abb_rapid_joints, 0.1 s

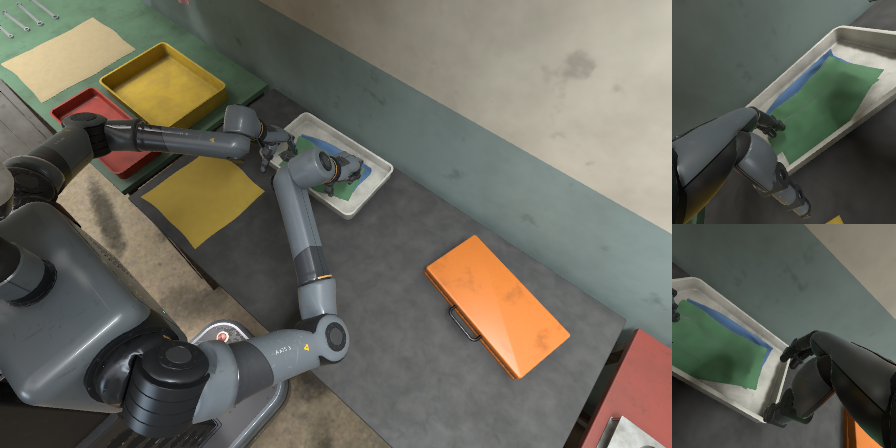R joints 42 25 -44 98 15 -83 55, 641 -47 139, 6 -1 -100, 100 1 6, 70, tips 16 4 124, 27 90 125, 6 90 125, -13 40 67. L joints 42 53 -55 103 39 -69 59, 615 179 66, -13 0 -99, -99 -1 13, 96, tips 17 13 122, 29 -107 123, 6 -107 125, -13 -40 67. Torso joints 659. Base. Camera 194 -430 977, 36 32 -88, 67 -74 0
T_ROB_R: MoveAbsJ [41.8,25.4,-44.2,97.7,15.4,-82.8,54.7], vmax, fine, tool0;
T_ROB_R: g_MoveTo 69.8;
T_ROB_R: Set_thumb [16.4,3.7,123.7];
T_ROB_R: Set_index [27.5,89.8,124.7];
T_ROB_R: Set_middle [5.6,90.1,124.6];
T_ROB_R: Set_ring [-13.1,39.9,66.7];
T_ROB_L: MoveAbsJ [41.8,52.8,-54.7,102.8,39.3,-69.1,58.7], vmax, fine, tool0;
T_ROB_L: g_MoveTo 96.0;
T_ROB_L: Set_thumb [16.6,12.9,121.8];
T_ROB_L: Set_index [29.1,-106.5,123.3];
T_ROB_L: Set_middle [5.6,-107.0,124.6];
T_ROB_L: Set_ring [-13.1,-39.9,66.5];
Set_torso [658.6];
Set_base [0.0,0.0,0.0];

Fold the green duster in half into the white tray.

T_ROB_R: g_MoveTo 70.3;
T_ROB_R: Set_thumb [16.5,3.3,123.7];
T_ROB_R: Set_index [27.2,90.1,124.7];
T_ROB_R: Set_middle [5.6,90.3,124.6];
T_ROB_R: Set_ring [-13.3,39.9,66.7];
T_ROB_L: MoveAbsJ [41.1,52.9,-54.9,103.1,38.7,-68.7,59.0], vmax, fine, tool0;
T_ROB_L: Set_thumb [16.9,12.5,121.9];
T_ROB_L: Set_index [29.4,-106.3,122.8];
T_ROB_L: Set_middle [5.6,-106.8,125.0];
T_ROB_L: Set_ring [-13.3,-40.7,66.2];
